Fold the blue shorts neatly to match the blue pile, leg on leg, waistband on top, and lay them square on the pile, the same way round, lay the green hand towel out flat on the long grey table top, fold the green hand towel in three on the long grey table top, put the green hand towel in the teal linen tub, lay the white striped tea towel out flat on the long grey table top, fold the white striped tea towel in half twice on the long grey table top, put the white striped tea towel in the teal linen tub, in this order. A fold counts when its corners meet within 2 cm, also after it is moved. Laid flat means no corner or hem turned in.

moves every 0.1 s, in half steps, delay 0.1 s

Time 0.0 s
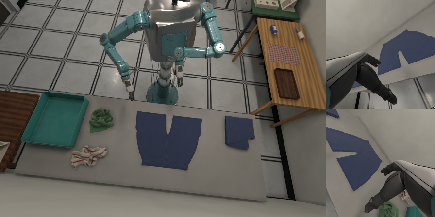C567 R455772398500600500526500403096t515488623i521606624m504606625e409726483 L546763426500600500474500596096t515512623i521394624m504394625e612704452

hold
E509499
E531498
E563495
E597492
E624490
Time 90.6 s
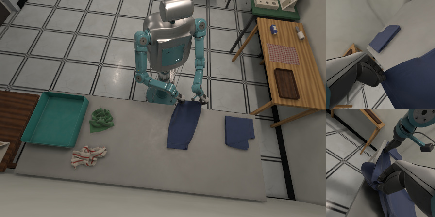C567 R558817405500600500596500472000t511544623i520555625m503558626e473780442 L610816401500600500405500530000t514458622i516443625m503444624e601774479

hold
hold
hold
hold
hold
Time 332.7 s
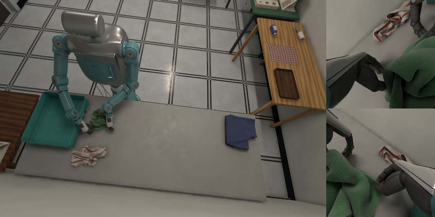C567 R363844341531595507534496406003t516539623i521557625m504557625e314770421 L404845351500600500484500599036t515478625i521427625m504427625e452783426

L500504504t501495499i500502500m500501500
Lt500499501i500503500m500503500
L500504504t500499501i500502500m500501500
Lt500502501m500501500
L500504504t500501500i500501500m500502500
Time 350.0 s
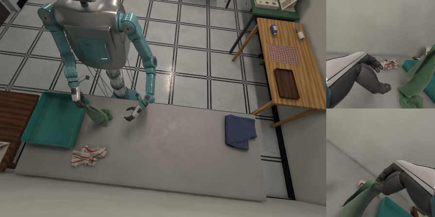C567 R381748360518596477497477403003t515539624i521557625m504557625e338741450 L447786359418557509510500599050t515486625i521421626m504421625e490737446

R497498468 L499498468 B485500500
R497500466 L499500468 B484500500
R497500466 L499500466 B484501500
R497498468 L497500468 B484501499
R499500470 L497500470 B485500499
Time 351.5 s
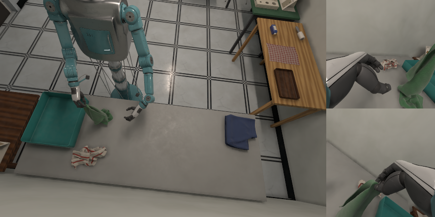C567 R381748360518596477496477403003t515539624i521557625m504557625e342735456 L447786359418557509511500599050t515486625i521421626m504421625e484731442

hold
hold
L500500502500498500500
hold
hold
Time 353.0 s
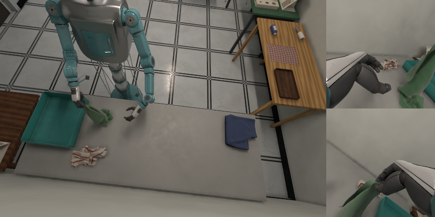C567 R381748360518596477496477403003t515539624i521557625m504557625e342739454 L446786358419557508510500600050t515486625i521421626m504421625e486736445

Re502526484 Le519536512
Re504528482 Le519538512
Re504530482 Le521538510
R500498500e504530480 Le519538508
Re504528478 Le519538506
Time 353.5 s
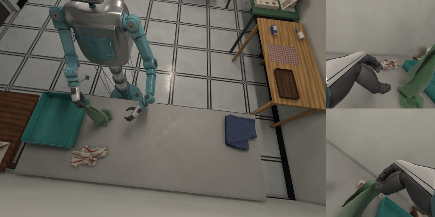C567 R381748360518596477496477403003t515539624i521557625m504557625e343746449 L446786358419558508510500600050t515486625i521421626m504421625e491746449

Re504528478 L500498500e518538504
Re504528478 Le518536504
Re506526477 Le518536502
Re506526477 Le518534500
Re506526477 Le516534500
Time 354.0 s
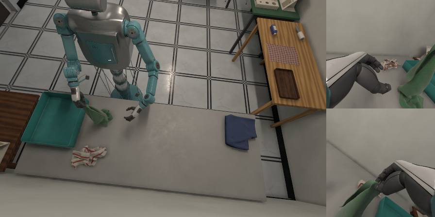C567 R381748360518596477496477403003t515539624i521557625m504557625e344753444 L446786358419557508510500600050t515486625i521421626m504421625e496756450

Re506524475 Le516534498
Re506524475 Le516534498
Re506524475 Le516534496
R500500500e506522475 Le516534496
Re506520475 L500500500e514532495
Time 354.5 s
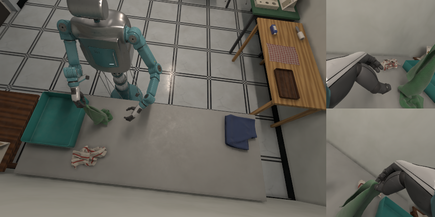C567 R381748360518596477496477403003t515539624i521557625m504557625e345760437 L447786358419557508510500600050t515486625i521421626m504421625e501765450

R500500500e504516480 Le510526495
Re503512486 L500500500e508520495
Re503510488 Le506514497
Re503508492 Le506512497
R500502500 L500502500
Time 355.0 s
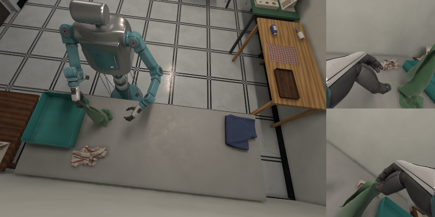C567 R381748360518596477496477403003t515539624i521557625m504557625e346764432 L446786358418557508510500600050t515486625i521421626m504421625e503771448

hold
Re500502498 Le500504498
hold
hold
hold
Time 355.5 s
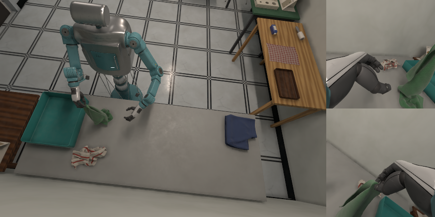C567 R381748360518596477496477403003t515539624i521557625m504557625e346765432 L446786358418557508510500599050t515486625i521421626m504421625e504772448

hold
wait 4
L492504503500494498500
L484506504500488498500t501499500i500501500m500501500
L475508507500482498500
L467512507498478496500
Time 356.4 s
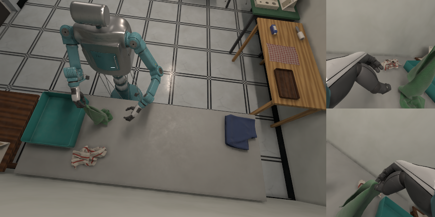C567 R381748360518596477496477403003t515539624i521557625m504557625e347765431 L445787359419558505506500600050t515485625i521421626m504421625e504773450

L461514510498474496500t500499500i500501500m500501500
L459512510496472498500
L457512510496470500500t500495499i500504499m500502499
L457514508496468502500t500498500i500502500m500502500
L457514508496468502500t500496500i500503500m500502500
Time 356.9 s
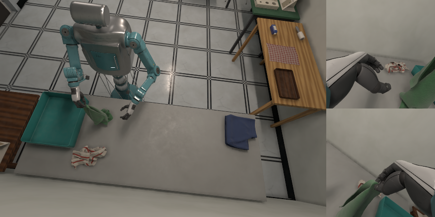C567 R381748360518596477496477403003t515539624i521557625m504557625e346765432 L435790360421559484482503598046t515484624i521423626m504422625e496781457

L459514510496470504500t500499500i500501500
L459516510497470506500t500497500i500502500e416532542
L459516508495470507500t500501500i500501500e420524540
L457516508495470509500t500497500i500503500m500501500e420518540
L459514508495474509500t500501500i500500499e427512537
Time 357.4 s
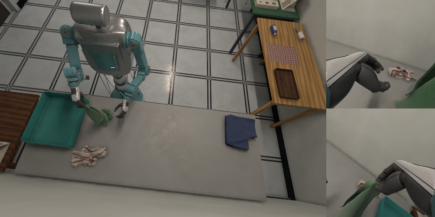C567 R381748360518596477496477403003t515539624i521557625m504557625e347765431 L424793362426554461455504589040t515480624i521426625m504424625e474791468

L474508505497484506500i500499500m500501500e479502514
L490504501498494502500t500501500e537496486
L502502500e568490471
Le571486467
Le569480463
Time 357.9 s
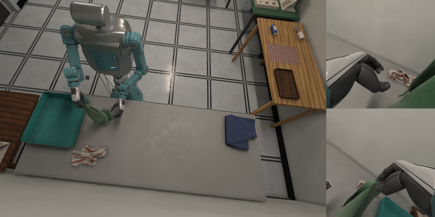C567 R381748360518596477496477403003t515539624i521557625m504557625e346765431 L418795363429550450444504583040t515481624i521426625m504425625e472791469

L498502500500498500500e555482465
L484508504497488506500t500496500i500503500m500501500e499500492
L469514507495480513500t500499500i500502500m500502500e448516519
L459514510495478515500t500496500i500503500e432518527
L463512508495480513500t499500500i500501500m500499500e442512520
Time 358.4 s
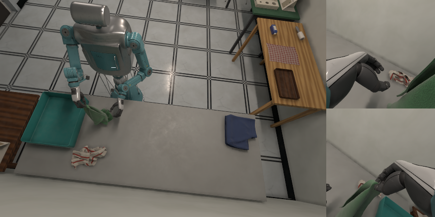C567 R381748360518596477496477403003t515539624i521557625m504557625e347765431 L416797363431546444438503578037t515478624i521428625m504426625e477790466

L470510505495484511500m500501500e455506512
L480508504495488509500t500501500i500499500e469504509
L488506503498492504500m500501500e482502504
hold
L500500500500500500500
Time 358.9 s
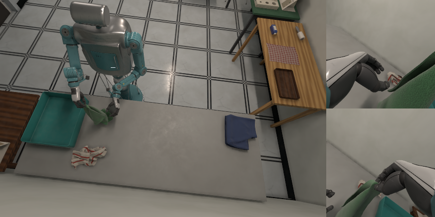C567 R381748360518596477496477403003t515539624i521557625m504557625e347765431 L409799364436538433428500569036t515478624i521428625m504428625e467792469

hold
hold
hold
hold
hold
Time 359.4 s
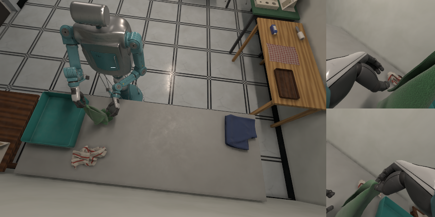C567 R381748360518596477496477403003t515539624i521557625m504557625e346765431 L409799364436538433428500569036t515478624i521428625m504428625e467792469

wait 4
L496504500
L494508499e503498492
L490512499e507498487
L490514499e505498487
L488518497e495500492
L485518495e487500495
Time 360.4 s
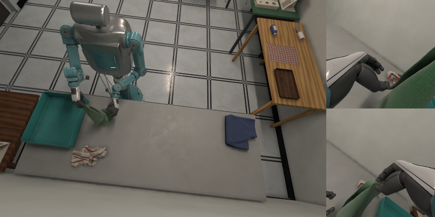C567 R381748360518596477496477403003t515539624i521557625m504557625e346765431 L407801364436538433428500569036t515478624i521428625m504428625e467792467

L483520494e483500496
L483518492e483500494
L485516489
L485514487
L485512485
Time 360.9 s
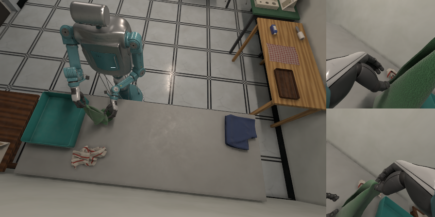C567 R381748360518596477496477403003t515539624i521557625m504557625e346765431 L403805362436538433428500569036t515478624i521428625m504428625e463792465

L484510483
L486508481
L488506479
L490500479
L492494479
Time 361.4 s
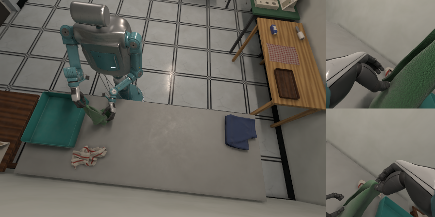C567 R381748360518596477496477403003t515539624i521557625m504557625e347765431 L399808358436538433428500569036t515478624i521428625m504428625e459791462

L494492480
L496488482
L499488488
L499490492
hold
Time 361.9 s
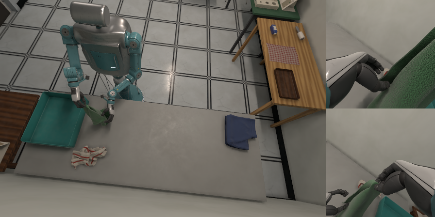C567 R381748360518596477496477403003t515539624i521557625m504557625e347765431 L397806353436538433428500569036t515478624i521428625m504428625e456790457

hold
hold
hold
hold
hold
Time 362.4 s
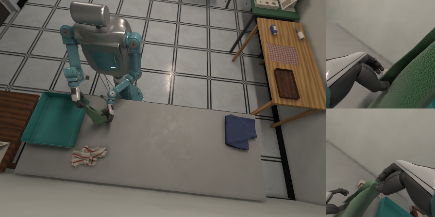C567 R381748360518596477496477403003t515539624i521557625m504557625e347765431 L397805352436538433428500569036t515478624i521428625m504428625e456790457

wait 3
L500500498t500499500i500501500m500501500
L498500498t500498500i500502500
L496498498t500493499i500505499m500502500
L496498498t500496500i500505500m500504500
L496498498t500496500i500505500m500505500
L496500498t500497500m500505500
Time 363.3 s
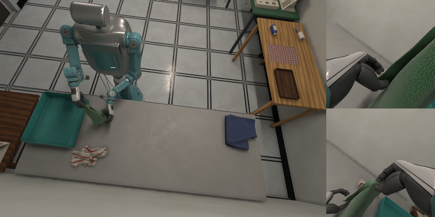C567 R381748360518596477496477403003t515539624i521557625m504557625e347765431 L397805352436538433428500569028t515474624i521432625m504430625e456789457

L496500498t500497500i500504500m500505500
L496498498498498502500t500497500i500505500m500505500
L496498498t500497500m500504500
L496500498500500500500t500497500i500505500m500505500
L496500498t500497500
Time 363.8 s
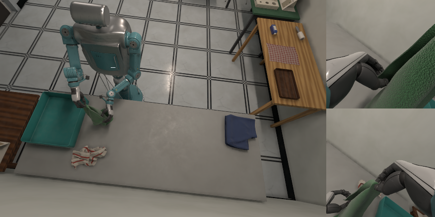C567 R381748360518596477496477403003t515539624i521557625m504557625e347765431 L396805351436537432427500569017t515470624i521438625m504438625e454789456

L496500498t500496500
Lt500498500i500502500
Lt500494498i500505498m500503499
Lt499500500i500501500m499500500
Lt500496499i500503499m500501499
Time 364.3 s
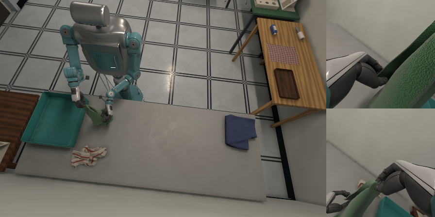C567 R381748360518596477496477403003t515539624i521557625m504557625e347765431 L395805351436537433428500569007t516465624i521443625m504442625e454789456

Lt501493498i500504499m500502499
Lt501488496i499508497m501504498
Lt501489496m500504499
Lt501489496
Li500507497
hold
Lt501489496i500508497
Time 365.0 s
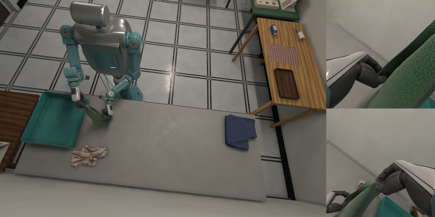C567 R381748360518596477496477403003t515539624i521557625m504557625e347765431 L395805351436537433428500569000t516461623i521446624m504446624e454789456

hold
hold
Lm500502499
hold
Lt501489496
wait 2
R498494500498500500500 L508490499498500496500
R494488503494502501500e483496496 L516480500497500490500e522500494
R490482505492502501500e473494495 L524470502495502486500e531500493
R488478505490502501500e471494495 L526462501492504483500e543496486
R486474505490502501500e469492493 L530454501492504479500e558490472
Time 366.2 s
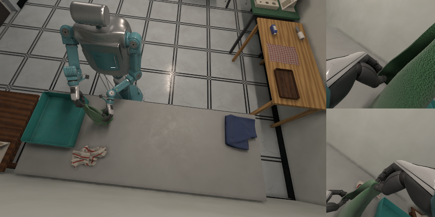C567 R380746360518595473495474404003t515539624i521557625m504557625e344764431 L398801351438539432428506569000t516461623i521446624m504447623e457789455

R486472505488502501500e461488492 L534450501492504477500e567484463
R486472503488504501500e457486492 L534448503492504477500e559484470
R484472506488504501500e457484492 L530446503492504477500e539490486
R484472506488502499500e457482492 L526444503492504479500
R486474505488502499500e459482494 L526444503492504479500
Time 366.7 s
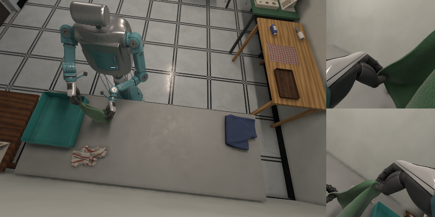C567 R376739361515592463493464407003t515539624i521557625m504557625e334761429 L407788352444546431434525570000t516461623i521446624m504447623e471786449

R488474505490502501500e465482495 L526444503492504479500
R488474505490502501500e474484497 L524442502492506479500
R486476505490502501500e476488498 L522442504494506478500
R486476503490502501500e476488498 L520440504494504480500
R486476503490502501500e482490498 L517440504494504480500
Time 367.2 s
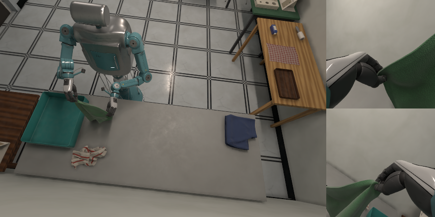C567 R372732362514588454492455411002t515539624i521557625m504557625e325757428 L414773352451552430444542571000t516461623i521446624m504447623e480782444

R488476503488504501500e486494499 L515438505494504480500
R488476505488504499500 L515438505494506480500
R488476505490502499500 L513438505494506480500
R488478505490502501500 L513438507494504480500
R488478503490502501500 L511438507494504480500
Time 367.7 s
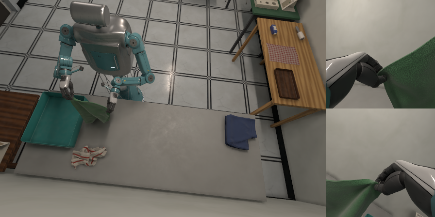C567 R369726363513583445490446416002t515539624i521557625m504557625e321755428 L418757354457556429456555570000t517461623i521446624m504447623e486776437

R488478503490502501500 L509438505496506480500
R488478503490502501500 L507438505496506482500e514464462
R488478505490502501500 L505438506496506482500e512460463
R488480503490502501500 L503438506496506482500
R488478503490502501500 L501436508496506482500
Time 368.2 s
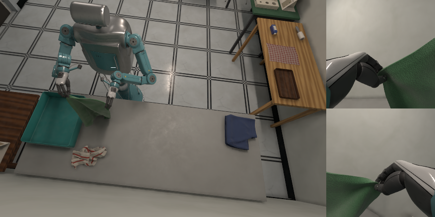C567 R366720364511578438489439421002t515539624i521557625m504557625e319754428 L420743355463559428468564570000t517461623i521446624m504447623e489768428

R488480505490502499500 L499438508496506480500
R488478505490502499500 L499436508496506482500
R488480503492502501500 L499436506496506482500
R488480503492502501500 L497436506498506482500e494448462
R490480503490502501500 L495438507498504482500e492446463
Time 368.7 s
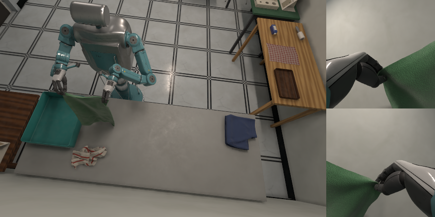C567 R363714364510572431488432427002t515539624i521557625m504557625e317753428 L421726357470563428483571569000t517461623i521446624m504447623e488757419

R490480503490502499500 L493444507496504484500e491450469
R490484503492502499500 L493450507497504486500
R492488503494502501500m500497499 L495460507499504488500
R496490502 L496468504499504492500
R498494500498500500500 L498482502500502496500
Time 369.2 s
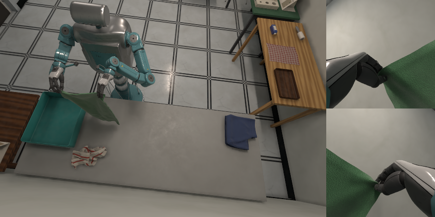C567 R360710365509567426486427433002t515539624i521557625m504557625e316753429 L419711359476565428496574567000t517461623i521446624m504447623e486745411

hold
R500500500
hold
hold
hold
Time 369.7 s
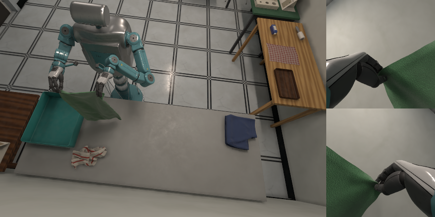C567 R360708365508566425486426434002t515539624i521557625m504557626e315753429 L419708359477565428499574567000t517461623i521446624m504447623e485743410

hold
hold
hold
hold
hold
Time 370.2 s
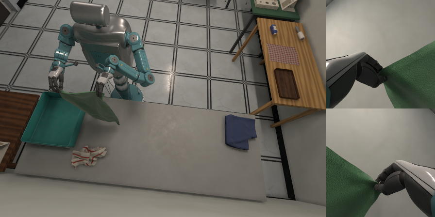C567 R360708365508566425486426434002t515539624i521557625m504557626e315753429 L419708359477565428499574567000t517461623i521446624m504447623e485743411

hold
B499501500
B496505500
B490512500
B484519500
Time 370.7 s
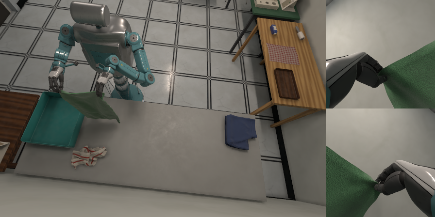C567 R360709365508566425486426434002t515539624i521557625m504557626e316753429 L419709360477565428499574567000t517461623i521446624m504447623e486743411

B478526500
B473532501
B469537501
B465542500
B462546500
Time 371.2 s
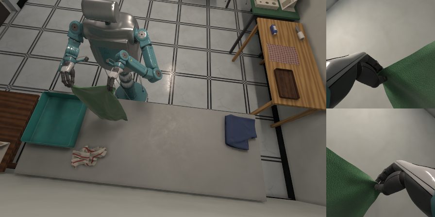C567 R377709376509566425486426434002t515539624i521557625m504557626e332753440 L436708371478565428499574567000t517461623i521446624m504447623e502743422

B459549500
B457551501
B456552501
B455553500
B456553500
